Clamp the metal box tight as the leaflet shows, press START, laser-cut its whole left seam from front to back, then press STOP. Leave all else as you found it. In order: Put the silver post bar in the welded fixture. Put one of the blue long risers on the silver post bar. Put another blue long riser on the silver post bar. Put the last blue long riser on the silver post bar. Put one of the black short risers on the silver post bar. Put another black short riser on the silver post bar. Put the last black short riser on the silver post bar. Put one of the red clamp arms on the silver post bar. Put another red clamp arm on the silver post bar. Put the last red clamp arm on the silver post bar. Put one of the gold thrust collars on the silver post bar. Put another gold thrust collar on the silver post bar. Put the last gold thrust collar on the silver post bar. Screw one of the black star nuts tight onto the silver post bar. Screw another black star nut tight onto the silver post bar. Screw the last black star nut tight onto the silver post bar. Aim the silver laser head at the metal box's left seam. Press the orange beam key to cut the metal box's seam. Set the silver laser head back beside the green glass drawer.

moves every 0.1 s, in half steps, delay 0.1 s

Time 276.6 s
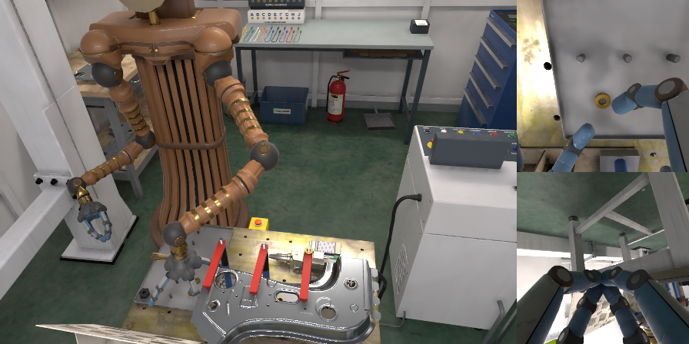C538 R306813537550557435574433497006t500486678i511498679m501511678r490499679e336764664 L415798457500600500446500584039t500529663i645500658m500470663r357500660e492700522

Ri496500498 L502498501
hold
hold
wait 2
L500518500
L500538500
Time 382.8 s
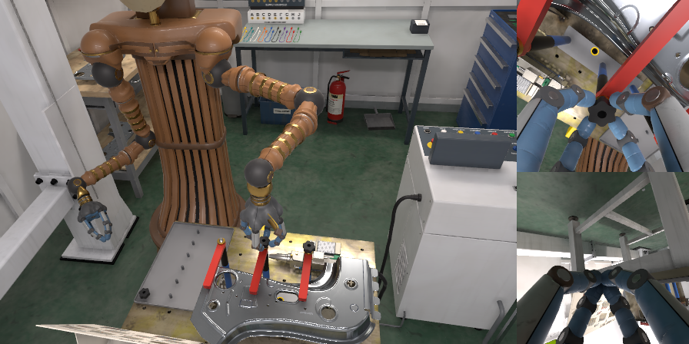C538 R306813537550558435574433497006t500486678i511498679m501511679r490499679e336764664 L488734451500600500466500406034t500526679i528501679m501473679r474500678e534660544

Lt500494497i491501496m501509496r508499496
Lt500501500i499500500m500501500r500501500
Li501500500m500499500r499500500
L500496503500496500500t500501500i501500500m500498500r498500500
L499498502500474500500t500501499i502500499m500498499r498500499
L499498502500448500500t500502499i502500499m500497499r497500499e498500499
L499498502500428500500t500503500i503500500m500497500r497500500
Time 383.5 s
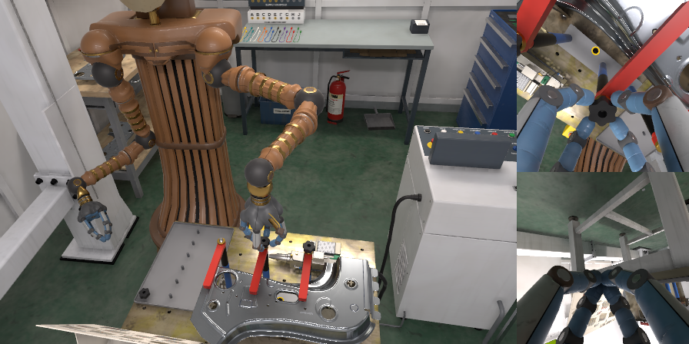C538 R306813537550558435574433497006t500486678i511498679m501511679r490499679e336764664 L488734451500600500480500402039t500529679i531501679m501471679r472500678e534660544

L499496502500414500500t500503500e498502499
L498498503500408500500i500499500
L498498503501408498500m499499500e497502498
L498498503501408498500r499500501
L499496502500408500500e497500495
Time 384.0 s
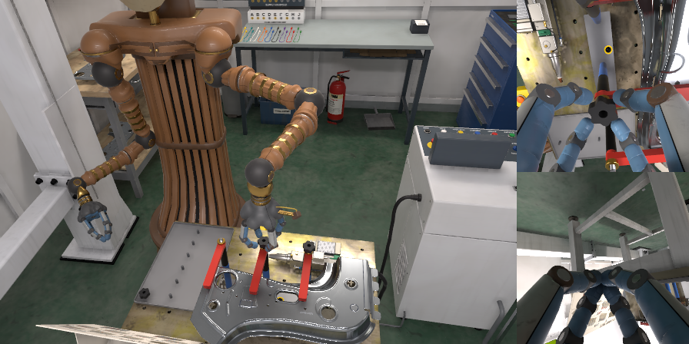C538 R306813537550557435574433497006t500486678i511498679m501511679r490499679e336763663 L488734451500600501559501419045t500533679i532500679m501468679r469500678e534661544

L499498502500408500500
L499496502500408500500r499500500e497500495
L498498503500408500500
L499498502501408498500e497502498
L499498502501408498500
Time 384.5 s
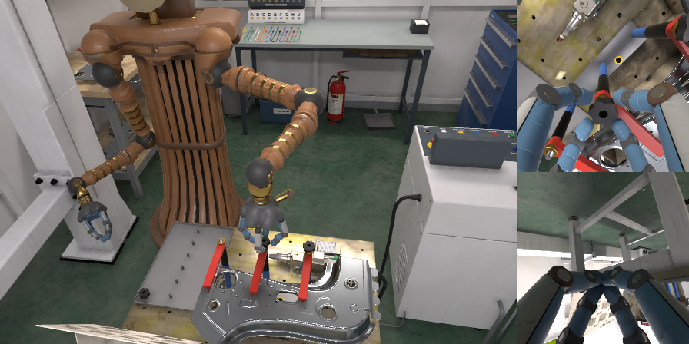C538 R306813537550558435574433497006t500486678i511498679m501511679r490499679e336764664 L488734451499600500600501495045t500533679i532500679m500468679r468500679e534661544

Rm500496498 L499496502500408500500e497500495
L498498503500408500500
L499496504500408500500
L498498503500408500500e498504499
L499498502500408500500
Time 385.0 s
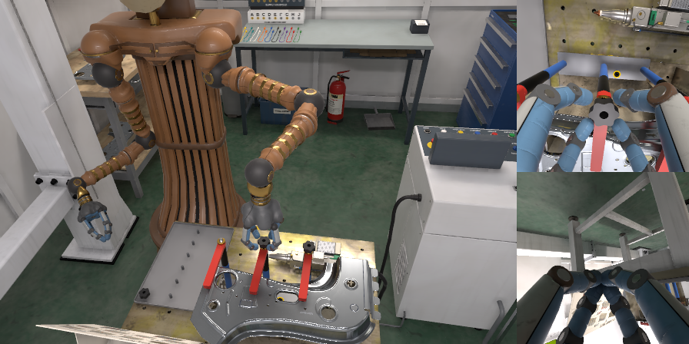C538 R306813537550558435574433497006t500486678i511498679m501511679r490499679e336764664 L488734451499600500567500574045t500533679i532500679m500468679r468500679e535662544

L499496502501410498500e495498493
L499498502501410498500
L499496502498408499500e497502495
L499498502498408499500
L500498503500408500500e498504499
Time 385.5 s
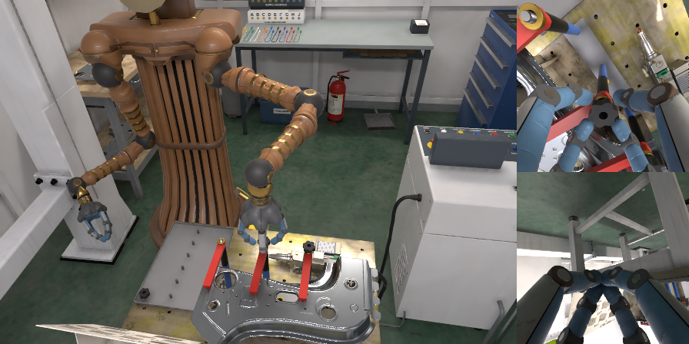C538 R306813537550558435574433497006t500486678i511498679m501511679r490499679e336764664 L488734451500600500485500599045t500533679i532500679m500468679r468500679e534662544

L498498503500408500500
L499496502500408500500e498504499
L498498503500410500500
L499498502498422499500e498504499
L499498502498438499500
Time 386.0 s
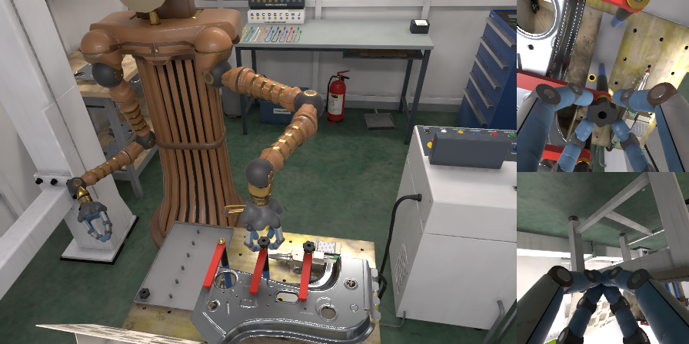C538 R306813537550558435574433497006t500486678i511498679m501511679r490499679e336764664 L488734451500600501415500552045t500533679i532500679m500468679r468500679e534663544

L498496503500464500500
hold
hold
Rm499496498
Lt500498500i499500500m500502500r502500500
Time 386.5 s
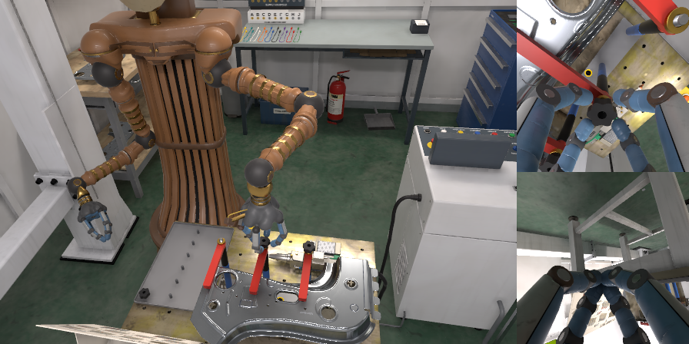C538 R306813537550558435574433497006t500486678i511498679m501511679r490499679e336764664 L488734451500600500405500532045t500533679i532500679m500468679r468500679e534664544

Lt500495500i496500500m500505500r505500500
Lm500505500
Lt500495500i496500500m500505500r505500500
Lt500495500i495500500m500500499r505500500
Lt500498499i498500499m500504498r503500499
Lt500491495i486500493m500517492r515500492
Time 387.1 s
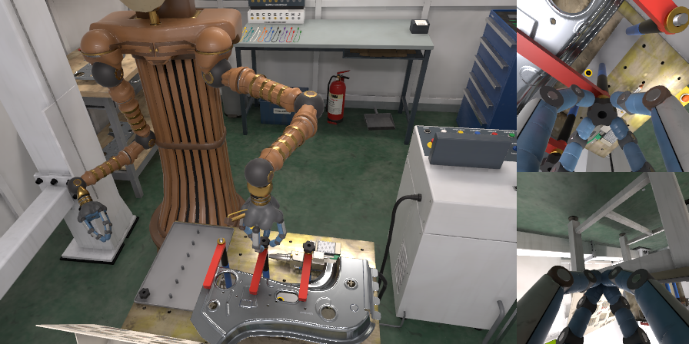C538 R306813537550558435574433497006t500486678i511498679m501511679r490499679e336764664 L488734451500600500405500533037t500527679i529500679m500470679r472500680e534664544

Lt500483490i475500485m500529485r526500485
L499498502500502500500t500479488i469500482m500533481r531500481
L499496502500520500500
L498496503500542500500i471500483e500492500
L498496503500566500500
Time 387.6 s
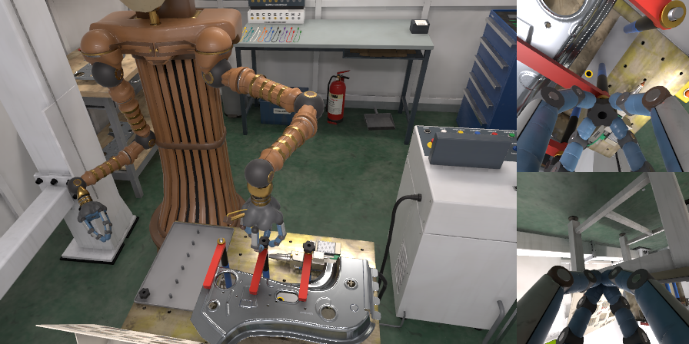C538 R306813537550558435574433497006t500486678i511498679m501511679r490499679e336764664 L488734451500600501412500547033t500526678i527500678m500473678r474500678e534663544

L498496503500584500500
L499496502499592502500e500496500
L498496503499594502500
L498496503500594500500
L496496502500594500500e495498493
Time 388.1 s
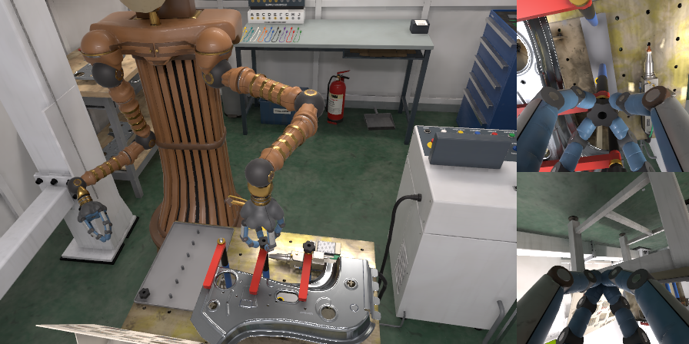C538 R306813537550558435574433497006t500486678i511498679m501511679r490499679e336765664 L488734451500600500478500598033t500525678i527500678m500473678r474500678e535663544

L496496502500594500500
L496496502500594500500e498494499
L496496502500592500500
L496496502500592500500e498496499
L496496502500594500500
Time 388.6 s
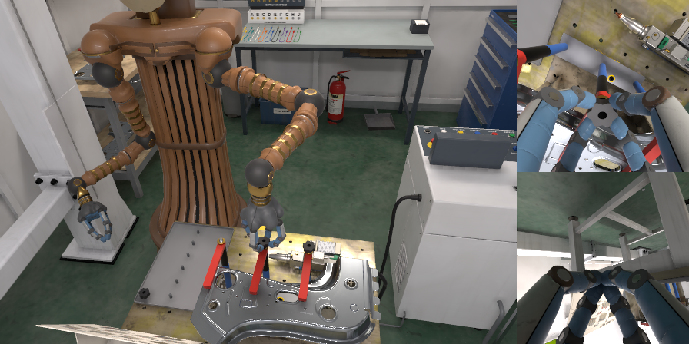C538 R306813537550558435574433497006t500486678i511498679m501511679r490499679e336764664 L488734451500600500562500578033t500526678i526500678m499473678r474501678e535661544

L496496502500582500500
L496496502502566501500e497500498
L498496503502556501500m502530482r530498481
L495496503500552500500
L495496503500548500500e497494495
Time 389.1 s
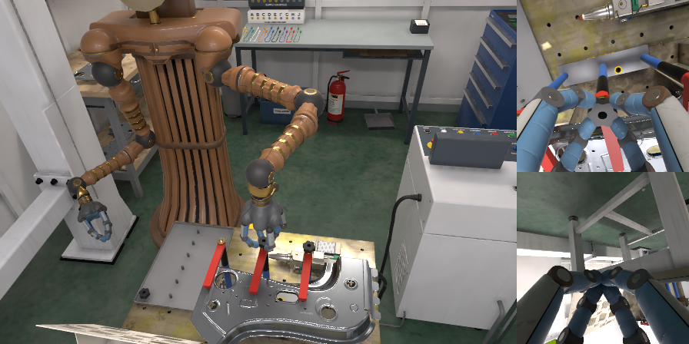C538 R306813537550558435574433497006t500486678i511498679m501511679r490499679e336764663 L488734451500600500597500525033t500526678i527500678m500473678r474500678e534661544

L495496503500546500500
L496496505500540500500
L496496505500534500500
L495496503500522500500
hold
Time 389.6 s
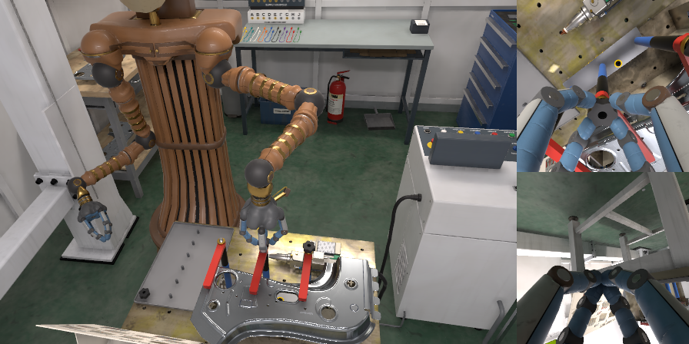C538 R306813537549558435574433497006t500486678i511498679m501511679r490499679e336765664 L488734451500600500600500491033t500526678i527500678m500473678r474500678e534661544

L495496503502502501500
hold
L496496505500500500500
Lr530497482
hold
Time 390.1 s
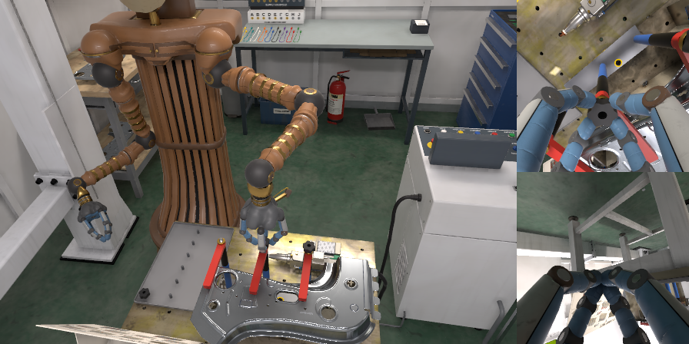C538 R306813537550558435574433497006t500486678i511498679m501511679r490499679e336765664 L488734451500600500599500490033t500526678i527500678m500473678r474500678e534661544

L495496503500514500500
L495496503500536500500e498496499
L496496505502552501500
L496496505502556501500
L496496505500554500500
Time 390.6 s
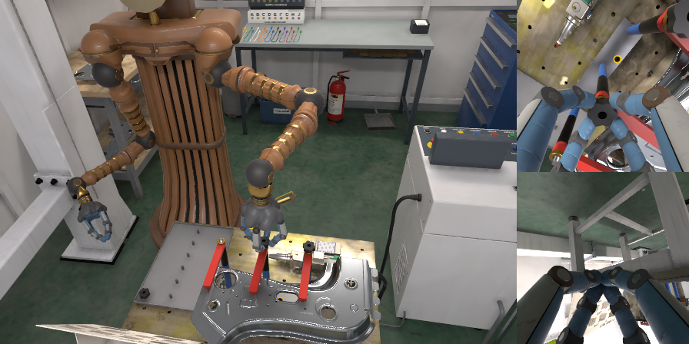C538 R306813537550558435574433497006t500486678i511498679m501511679r490499679e336765664 L488734451500600500590500457033t500526678i527500678m499473678r474501678e534661544

L496496505500550500500e498498499
L496496505500534500500
L495496503500514500500i472502484m504530483r530496482
hold
hold
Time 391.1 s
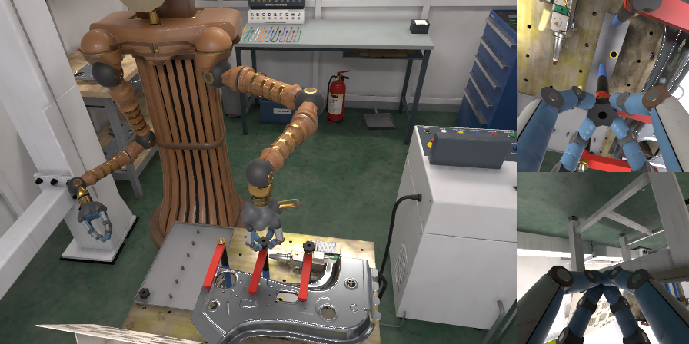C538 R306813537550558435574433497006t500486678i511498679m501511679r490499679e336764664 L488734451500600500577500436033t500526678i526499678m499473678r474501678e535660544

L496496505500524500500
L496496505500550500500i472503483r530495481
L496496505500556500500e497496495
L496496505500550500500
L496496505500532500500i472504484m506530483r530493482
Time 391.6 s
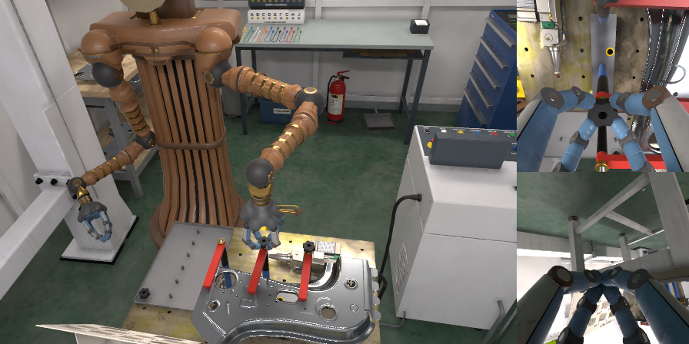C538 R306813537550558435574433497006t500486678i511498679m501511679r490499679e336764664 L488734451500600500549500413033t500526678i526498677m497473678r474503678e535660545

hold
Li473506484m508530483r530491482
hold
L495496503502504501500
L495496503502518501500i473507484m509530482r530490481
L495496503500532500500
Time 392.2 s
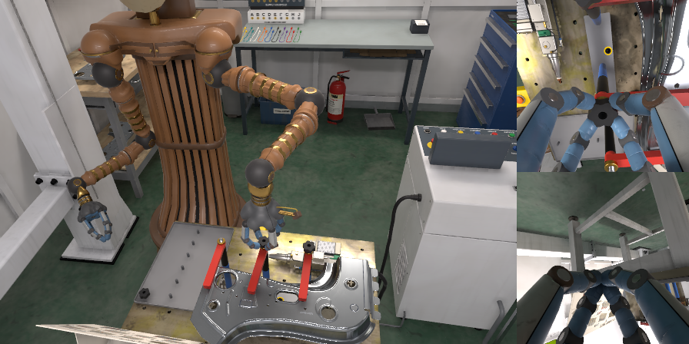C538 R306813537550558435574433497006t500486678i511498679m501511679r490499679e336764664 L488734451499600500543500410033t500526678i526498678m497473678r474502678e535660544

L496496505500536500500
L496496505500534500500t499480488i473509484m510530482r530489481e497492495
L496496505500524500500
Lt499479488i473511484m512530482r530487481
hold
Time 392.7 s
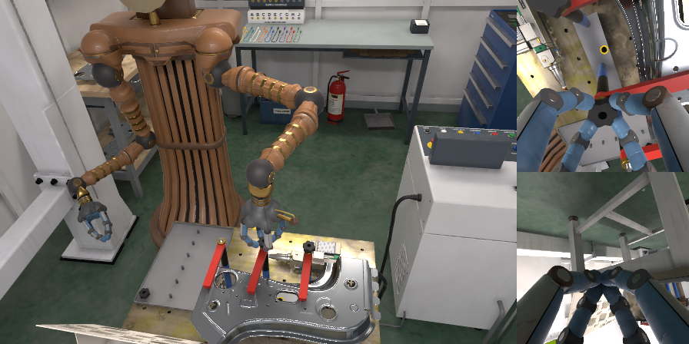C538 R306813537550558435574433497006t500486678i511498679m501511679r490499679e336765664 L488734451500600500521500402033t500526678i526497677m496473678r474503678e535660544

Lt499479488i473512483m513530482r530486481
hold
Lt499488494i484505492m505518491r518493491
Lt500499499i498501499m501502499r502499499
Lt500501500i501500500m500499500r499500500
Lt500501500i502500500m501498500r499499500
L493486502501502498500t500501500i502501500m501498500r499498500
L486468502501496498500t500501500i502501500m501497500r498499500
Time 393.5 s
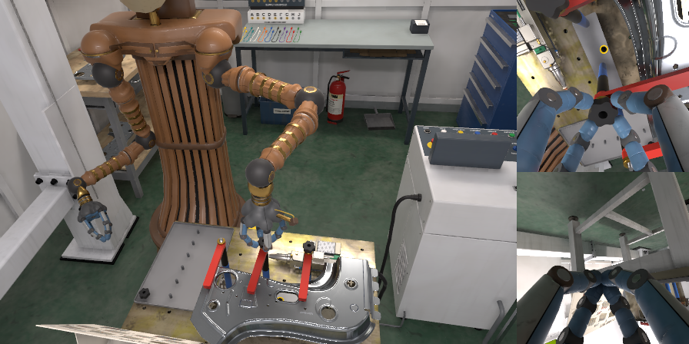C538 R306813537550558435574433497006t500486678i511498679m501511679r490499679e336765664 L488734451500600500519500402038t500529679i529496678m496471679r471504679e534659544

L473460502500478500500t500504499i505502500m502495500r495498500
L456470504500452500500t500505499i505503499m503495500r494498500
L443486504500432500500t500504500i504502500e480496477
L433496503500424500500m502498500r497498500e477498474
L427498506500420500500i500501501e474500472
